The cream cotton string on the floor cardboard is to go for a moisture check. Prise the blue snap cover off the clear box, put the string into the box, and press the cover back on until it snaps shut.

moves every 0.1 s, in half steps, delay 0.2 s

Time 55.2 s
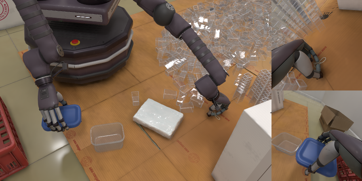C545 R429683397527596496517492402106t515479639i521600641m504600641r487601636l472602621e389554463 L599726435500600500406500466002t515479620i519459621m507464571r491466562l478466556e529621489

Lt501499500i500501500
Ll500500499
Lt501499500i500501500
Lt500499501i500501501
hold
Rt497541506m500487500r502492501l501496501 Lt500499501
Lt500498500i500501500
hold
Rr501493500l500496501
hold
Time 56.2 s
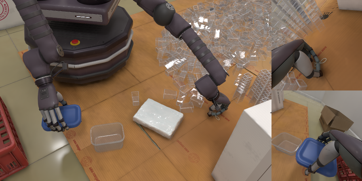C545 R429683397527596496517492402106t515479639i521600641m504601641r488601637l472602621e389554463 L599726435500600500406500466000t516475621i519461621m507464570r491466562l478466555e529621489

L499502502
L498498503
L499490502
L499480502
L501470498
L502458501
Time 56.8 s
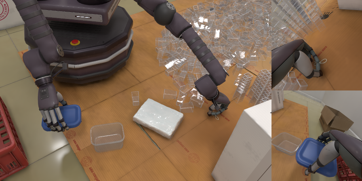C545 R429683396527596496517492402106t515479639i521600641m504601641r488601637l472602621e389554463 L599725435500600500406500466000t516475621i519461621m507464570r491466562l478466555e531620491

L500448500e531482543
L500440503
L500434500
L500432500
L500440500
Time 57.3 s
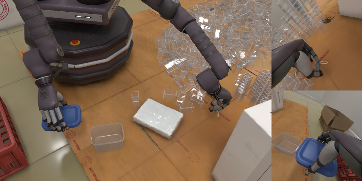C545 R429683397527596496517492402106t515479639i521600641m504601641r488601637l472602621e389554463 L599713435500600500406500466000t516475621i519461621m507464570r491466562l478466555e537616499

Rl500495502 L499460502
hold
hold
L500498500
hold
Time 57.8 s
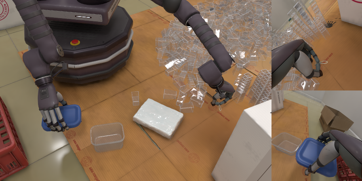C545 R429683397527596496517492402106t515479639i521600641m504601641r488601637l472602621e389554463 L599707435500600500406500466000t516475621i519461621m507464570r491466562l478466555e540613503

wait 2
L481492482500512497500
L464482465499528494500
L448474449499540492500
L441472444499546492500
L438470442499546492500e512486518
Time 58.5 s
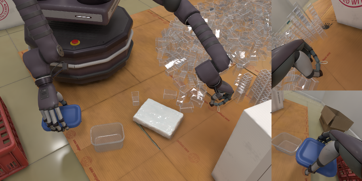C545 R429683397527596496517492402106t515479639i521600641m504601641r488601637l472602621e389554463 L595705431502600500403502477000t516475621i519460621m507464570r491466562l478466555e541611505

L436472441499548492500
L435470440497548490500
L436470441497548490500t501496501i499497502m499501510r500502508l500502508
L436472441499548492500i499494502
L434474444499548492500t501495500e506482502
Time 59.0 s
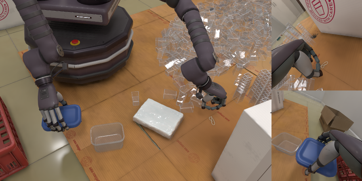C545 R429683396527596496517492402106t515479639i521600641m504601641r488601637l472602621e389554463 L583699418509600497401509511000t516474621i518460622m507465572r491467564l478467557e543608507

L431474445499548492500t501495500e505484503
Rm501487500r500493500 L430478451499550492500t501495500e505486503
L427480454499550492500t501495500e506484502
L425484460497548490500t500495500i500500499e506484502
L442488471497536493500e504488501
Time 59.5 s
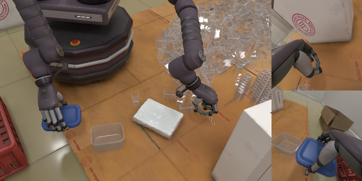C545 R429683397527596496517492402106t515479639i521600641m504601641r487601637l472602621e389554463 L569694407513599493411515544000t517467622i518454624m506465580r491468570l478468563e544605507

Lt500500499i500502498
Lt500499499i501504498m500500497r500500498l500500498
Lm500500496r500500496l500500497
Lm499500496
L503502502500496500500t501499499i501502499m500500497l500499498
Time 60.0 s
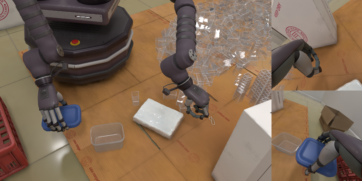C545 R429683397527596496517492402106t515479639i521600641m504601641r487601637l472602621e389554463 L562692403514598490420518557000t517466622i518454623m506465577r491468567l478468560e545603507

L515510513500484503500t500505501i500495500m500500499l500499500
L528518522501472506500t498514501i499483500m500500503r500500503l500500502
L537524531501462508500t497517501i498478500m500500505r500500504l500501503
L540526533501458508500t498514500i497483499e491524496
L542526534501456508500t500507499
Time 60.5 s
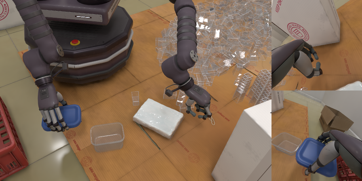C545 R429683397527596496517492402106t515479639i521600641m504601641r487601637l472602621e389554463 L565694406513599492413515546012t515479623i517438623m506465578r491468569l478468561e544605507

L542526534501456508500
L543526533501456508500
L545526534501456508500
L545528534501456508500
L546530535501456508500
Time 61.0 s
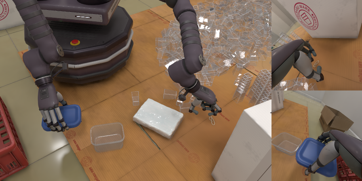C545 R429683397527596496517492402106t515479639i521600641m504601641r487601637l472602621e389554463 L574700413508600496402509518022t515485622i515430622m506465580r491468570l478468562e542609505

L546532535501456508500e483524479
L546538535501456508500
L545546537501460508500
L543548533503466507500
L535546527501474506500
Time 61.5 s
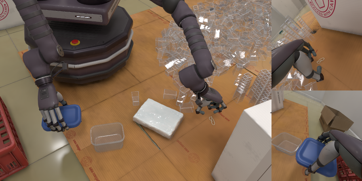C545 R429683397527596496517492402106t515479639i521600641m504601641r487601637l472602621e389554463 L583707421503600499401502487022t515485622i515430622m506465580r491468570l478468562e538614500

L527538521500480503500
L515526513
hold
hold
hold
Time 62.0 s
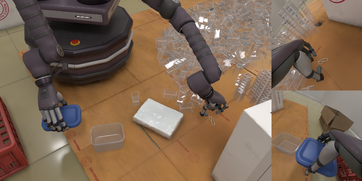C545 R429683397527596496517492402106t515479639i521600641m504601641r487601637l472602621e389554463 L588714425500600500403500474023t515485622i515430622m506465580r491468570l478468562e535617496

hold
L507520507500506500500t500495500i500504501
L514540512500512500500
L514556515500514500500i500505500
L511558512500514500500
L507552507
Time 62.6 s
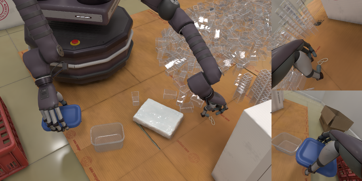C545 R429683397527596496517492402106t515479639i521600641m504601641r487601637l472602621e389554463 L590720426500600500402500479015t515481622i515435623m506465580r491468570l478468562e534619495

L504542505t500501500
L502526501t500500499i501504498m500500499r500500499
Lt500499500i500501500m500500501r500500501
Lt500498500i500503500m500500499r500500499l500500499
Lt501495500i501505499m500500496r500500496l500500497
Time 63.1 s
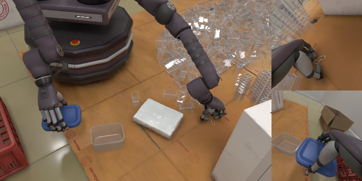C545 R429683397527596496517492402106t515479639i521600641m504601641r487601637l472602621e389554463 L591726427500600500402500482014t515481621i516438621m506465579r491468569l478469562e531621492

Li501504499r500500496
L499506502i500501500m500500496r500500496l500499497
Lt501499501i500502501m500500496r500499496l500499497
Lm500500496l500499497
Lm500499497r500499497l500499497
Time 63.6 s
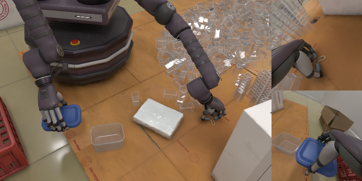C545 R429683397527596496517492402106t515479639i521600641m504601641r487601637l472602621e389554463 L591726427500600500402500482008t515477620i517442621m506465573r491467564l478468558e531621492

Lt500499500i500502500r500499499l500499498
Ll500499500
hold
Lt500499501m500500501r500500501l500500501
Li500501501
Rt498541506m501487499l502495501
Li500502501
Lt500499500
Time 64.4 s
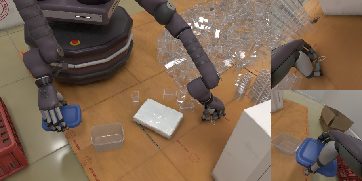C545 R429683397527596496517492402106t515479639i521600641m504601641r487601637l472602621e389554463 L591726427500600500402500482005t516475621i517444621m506464571r491466562l478466556e531621492

hold
Rl500494502
hold
Lt500499500i500502500m500500501r500500501l500500501
hold
hold
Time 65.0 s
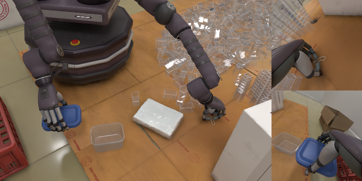C545 R429683397527596496517492402106t515479639i521600641m504600641r487601636l472601621e389554463 L591726427500600500402500482003t516473621i517446621m506464572r491466563l478466557e531621492

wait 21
L496504502
hold
hold
L497504500
Rm500487499l499494502
hold
hold
hold
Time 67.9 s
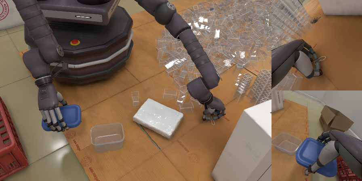C545 R429683397527596496517492402106t515479639i521600641m504600641r487601636l471601621e389554463 L591726427500600500402500482002t516473620i517447621m506464572r491466563l478466557e531621493

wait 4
L497502500
hold
hold
Rt497542506l501495502
hold
Lt500499501
hold
Li500502500
hold
Lt501499500i500502500
hold
Li500502500
hold
hold
Lt500499500i500502500
hold
hold
Li500502500
L497502500t500499500
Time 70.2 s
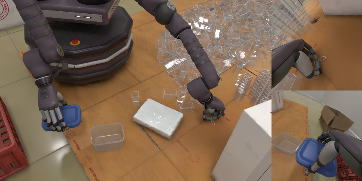C545 R429683397527596496517492402106t515479639i521600641m504600641r487601636l472601621e389554463 L591726427500600500402500482000t517469621i517450621m506464572r491466563l478466557e531621493

hold
hold
Li500502500
hold
Lt500499500
Li500502500
hold
hold
Lt500499500i500502500
hold
hold
Rt496542506m501487499l501495501 Li500502500
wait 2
Lt500499500
hold
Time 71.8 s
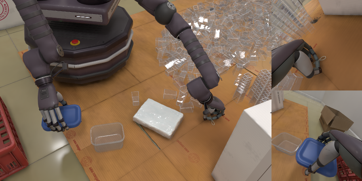C545 R429683397527596496517492402107t515479638i521600641m504600641r487601636l472602621e389554463 L591726427500600500402500482000t517467621i518452622m506464572r491466563l478466557e531621493

Li500502500
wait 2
L498498499
L498492499
L500484500
L502474501t500499500i500502500
L502464501e519488528
Rr501492501l500494502 L500456500
L500450500t500499500i500502499
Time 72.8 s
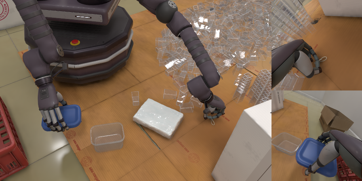C545 R429683397527596496517492402107t515479638i521600641m504600641r487601636l472602621e389554463 L591723427500600500402500482000t517466621i517453623m506464572r491466563l478466557e533620495

L500448500
Rr501493500 L500462500
hold
hold
L500496500
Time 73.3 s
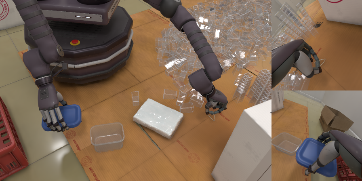C545 R429683397527596496517492402107t515479638i521600641m504600641r487601637l472601621e389554463 L591714427500600500402500482000t517466621i518453623m506464572r491466563l478466557e537617500

hold
hold
L489480488500512497500
L477458474498524496500
L464434460497536493500
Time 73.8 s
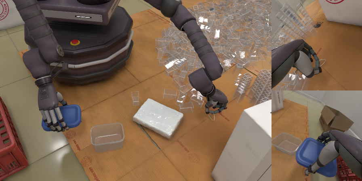C545 R429683397527596496517492402107t515479638i521600641m504600641r487601637l472601621e389554463 L590713427500600500401500483000t517466621i518453623m506464572r491466563l478466557e537616501

L454424453499544492500e528462534
L448422452499548492500e527460531
L444426451499548492500e523462530
L441440456499548492500
L435452457497550490500
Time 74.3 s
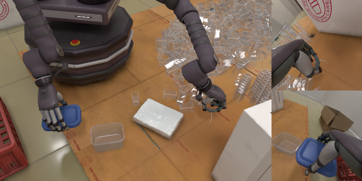C545 R429683397527596496517492402107t515479638i521600641m504600641r487601637l472601621e389554463 L581698416506600498401506516000t517466621i517453623m506464572r491466563l478466557e543609507

L430466461497550490500
L429474462497550490500e510480514
L425482464499550492500e508486510
L425484464497550493500
L425486464496550492500
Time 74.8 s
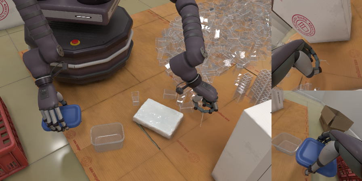C545 R429683397527596496517492402107t515479638i521600641m504600641r487601637l472601621e389554463 L568691409511599494412513546000t517466621i517453623m506464572r491466563l478466557e545604510

L426486466497550490500
L426486466497550490500e504482498
L424486466497550490500e503482495
L424486466499548492500e501486491
L425484464499548492500
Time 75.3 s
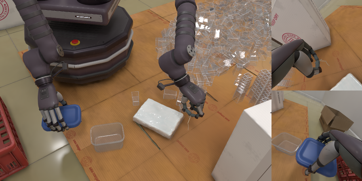C545 R429683397527596496517492402107t515479638i521600641m504600641r487601637l472601621e389554463 L554689401514598488434518573000t517466621i517453623m506464572r491466563l478466557e546601510

L426484466499550492500
L425484467496550492500
L424486469496550492500e501474481
L423488473496550492500e499476480
L422490479497550490500e499474480
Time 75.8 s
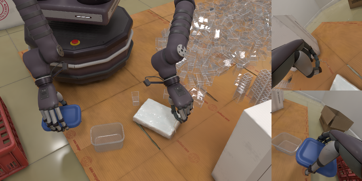C545 R429683397527596496517492402107t515479638i521600641m504600641r487601637l472601621e389554463 L537685393515597481468523592000t517466621i517453623m506464572r491466563l478466557e546596506

Rt498542506l501494502 L420490485497550490500e499470477
L419492494499550492500e499466477
L415494499499550492500
L416494502499550492500
L413496505499550492500
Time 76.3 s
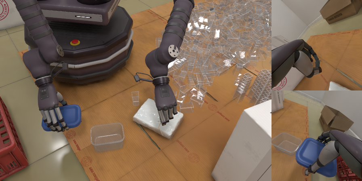C545 R429683397527596496517492402107t515479639i521600641m504600641r487601637l472601621e389554463 L522683390513596475499526597000t517466621i517453623m506464572r491466563l478466557e546591502

L416496505496550492500
L415496506496548492500
L413498505499548492500
L415496506499550492500
L414496504499550492500
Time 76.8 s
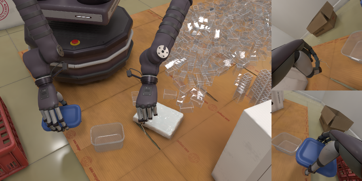C545 R429683397527596496517492402107t515479638i521600641m504600641r487601637l472601621e389554463 L503683391509594469537526589000t517466621i517453623m506464572r491466563l478466557e544583495

L416496505499550492500
L414496504499550492500
L415496506497550490500
L416496505497550490500
L416500505499548492500
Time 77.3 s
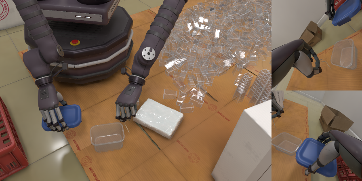C545 R429683397527596496517492402107t515479639i521600641m504600641r487601637l472601621e389554463 L485682391503594465567524570000t517466621i517453623m506464572r491466563l478466557e539574483

L416516502499548492500
L421540501499546492500
L442576499499534494500
L468608497501520496500
L487624498
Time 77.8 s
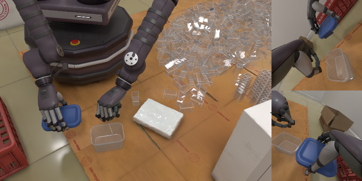C545 R429683397527596496517492402107t515479639i521600641m504600641r487601637l472601621e389554463 L470689391497593464586520546000t517466621i517453623m506464572r491466563l478466557e530573471

L495624497
L498612499e479596492
L500598500e481586499
L500578500e483568500
L499560502e484552499
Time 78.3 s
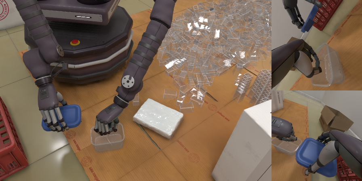C545 R429683396527596496517492402107t515479638i521600641m504600641r487601637l472601621e389554463 L469710391497593464588519544000t517466621i517453623m506464572r491466563l478466557e525593468

L500538500
L500520500498500499500
hold
hold
hold
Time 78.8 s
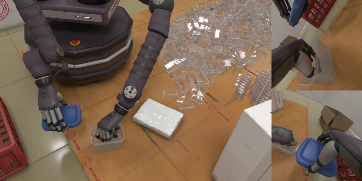C545 R429683397527596496517492402107t515479639i521600641m504600641r487601637l472601621e389554463 L469718391497593464588520544000t517466621i517453623m506464572r491466563l478466557e523600468

hold
Lt500502500i500499500m500500502r500501501l500501501
Lt500507500i499492500m500502504r500502504l500502504
Lt499510500i498488500m500502505r500502506l500502505
Lt499508501m500501504r500501505l500501504
Li499495500m500500503
Lt500501500m500499502
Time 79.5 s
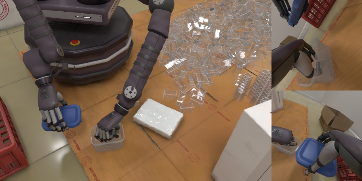C545 R429683397527596496517492402107t515479638i521600641m504600641r487601637l472601621e389554463 L469718391497593464587520544004t516474621i516443623m507467576r491468568l478469561e523600468

Lm500499502
hold
Lm500499501
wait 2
L500472500
L500442500
L501406498
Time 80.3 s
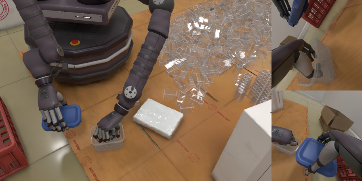C545 R429683397527596496517492402107t515479638i521600641m504600641r487601637l472601621e389554463 L469718391497593464588520544009t516476621i516440623m507465580r491468570l478469563e523600468

L503388502
L516378511503496500500
L534382521508492499500
L560402537516486499500
R504502501 L582424550521482498500
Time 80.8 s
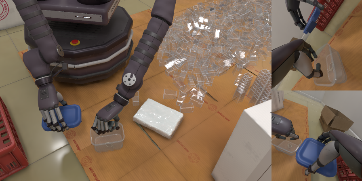C545 R429683397527596496517492402107t515479638i521600641m504600641r487601637l472601621e389554463 L470698391498593464587519545009t516476621i516440623m507465580r491468570l478469563e528579469

R526508498497500498500 L596440558526478498500
R554516496495500494500 L602448560526478498500
R582524494492500490500 L599454557526478498500
R605532493491500489500 L591458554523478499500
R616534491489500488500 L579464548520482499500
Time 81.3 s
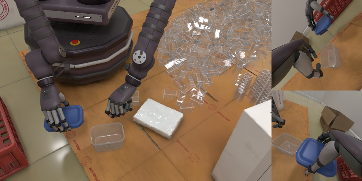C545 R434684396529596495517490402107t515479639i521600641m504600641r487601637l472601621e392557463 L487684402503598478580511559009t516476621i516440623m507465580r491468570l478469563e529556474

R618534492489500488500 L569468541517484497500e477434508
R608532495491500489500 L555474533514488498500e476446503
R597530497492500490500 L543480525511490498500
R584528502493500493500 L527488517
R568524504
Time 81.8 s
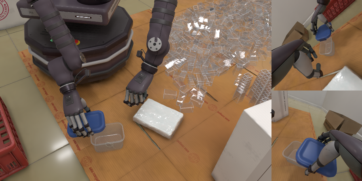C545 R459691394537592489516482403107t515479638i521600641m504600641r487601637l472601621e405570466 L503677412506600492572501569009t516476621i516439623m507465580r491468570l478469563e526544477

R554520506
R540514506
R525510506 L500500500
hold
R504502501
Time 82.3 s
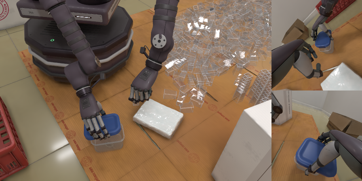C545 R470695395538591487516480403107t515479638i521600641m504600641r487601637l472601621e413578470 L505676414506600494571500570009t516476621i516439623m507465580r491468570l478469563e525543477

hold
hold
hold
R501514498498502499500
R502528497498504499500
R501536498
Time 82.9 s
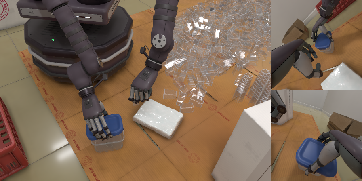C545 R470696395538591487515480403107t515479638i521600641m504600641r487601637l472601621e413578470 L505676414506600494571500570009t516476621i516439623m507465580r491468570l478469563e525543477

R501532498499502502500
R502520497
R502512497
R503504492t498542506l499494502
R504502491
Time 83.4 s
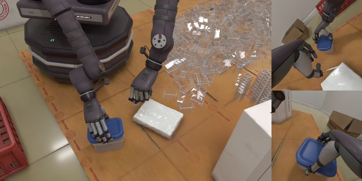C545 R471701394538591486514479403107t515479638i521600641m504600641r487601637l472601621e415585471 L505676414506600494571500570009t516476621i516439623m507465580r491468570l478469563e525543477

R509500491
R509500494
R510502497502500501500
R508504499502500504500
R507508497505500506500l501495502
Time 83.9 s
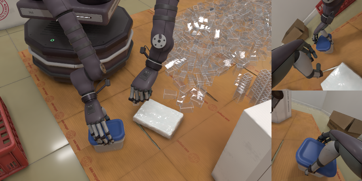C545 R472702393537592486514480403107t515479639i521600641m504600641r487601637l471601621e416587472 L505676414506600494571500570009t516476621i516439623m507465580r491468570l478469563e525543477

R505508496506500509500
R502510497508500510500
R505508496508500510500
R505510496506500509500
R511504498506500509500
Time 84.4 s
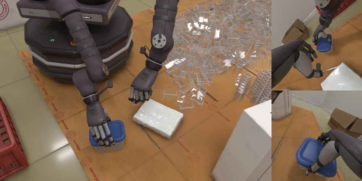C545 R472704392532594490515485402106t515479639i521600641m504600641r487601637l471601622e423591478 L505676414506600494571500570009t516476621i516439623m507465580r491468570l478469563e525543477

R511504498506500509500
R511504498504500508500e526544543
R507506497503500507500e509528521
R506508499503500507500e503514507
Re502504504
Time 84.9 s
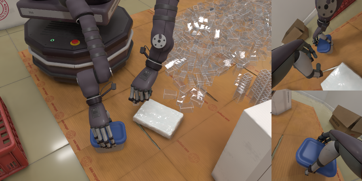C545 R473705392526596495515490402106t515479639i521600641m504600641r487601637l471602622e430601488 L505676414506600494571500570009t516476621i516439623m507465580r491468570l478469563e525543477

hold
hold
hold
hold
hold
